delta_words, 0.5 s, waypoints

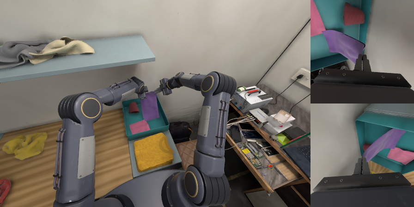R 8 566 648, -69 67 25, 23 54 -81, 2. L -85 560 616, 8 82 57, -24 -54 81, 2. Base. Camera 1572, 0 73 68, 100 0 0

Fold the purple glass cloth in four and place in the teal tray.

R left 6 down 7 away 22 tipaway 0 close 2 L left 7 down 7 away 22 tipaway 0 close 2
